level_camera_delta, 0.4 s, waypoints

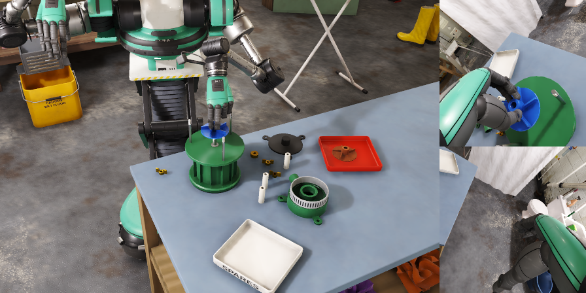R -436 542 1164, -1 100 -1, 14 -1 -99, 96, tips 15 -12 123, 21 106 124, 4 106 125, -13 107 122, -28 104 102. L -13 752 1086, 0 100 0, -9 0 100, 16, tips 13 -31 124, 23 -61 125, 7 -63 125, -10 -43 56, -22 -42 51. Base. Camera 1782, 0 61 79, 100 -1 0

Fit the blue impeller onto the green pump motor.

R500500500 L500509498502500501485t501483495i500504499m499512494r500500500l501501501 B500500500
